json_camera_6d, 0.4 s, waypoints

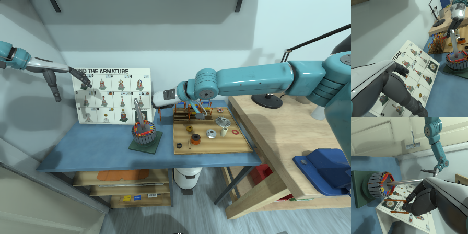R -67 -41 488, -30 20 93, -95 -1 -30, 0, tips 15 39 124, 16 53 125, 6 45 63. L -402 -103 466, 15 75 65, -57 60 -56, 96, tips 15 12 123, 21 -106 124, 4 -106 125. Base. Head -12 42. Camera 1303, 0 -74 -67
{"right": {"position": [-0.067, -0.041, 0.488], "rotation": [0.050, 0.979, -0.196, -0.954, -0.011, -0.300], "gripper": 0.000, "thumb": [0.015, 0.039, 0.124], "index": [0.016, 0.053, 0.125], "middle": [0.006, 0.045, 0.063]}, "left": {"position": [-0.402, -0.103, 0.466], "rotation": [0.807, 0.284, -0.517, -0.571, 0.598, -0.562], "gripper": 0.096, "thumb": [0.015, 0.012, 0.123], "index": [0.021, -0.106, 0.124], "middle": [0.004, -0.106, 0.125]}, "base": [0.000, 0.000, 0.000], "head": [-0.210, 0.734]}

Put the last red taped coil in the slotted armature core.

{"right": {"position": [-0.103, -0.006, 0.476], "rotation": [0.215, 0.963, -0.164, -0.890, 0.124, -0.440], "gripper": 0.000, "thumb": [0.016, 0.047, 0.122], "index": [0.017, 0.046, 0.123], "middle": [0.006, 0.045, 0.063]}, "left": {"position": [-0.402, -0.103, 0.466], "rotation": [0.807, 0.284, -0.517, -0.571, 0.599, -0.562], "gripper": 0.096, "thumb": [0.015, 0.012, 0.123], "index": [0.021, -0.106, 0.124], "middle": [0.004, -0.106, 0.125]}, "base": [0.000, 0.000, 0.000], "head": [-0.209, 0.734]}
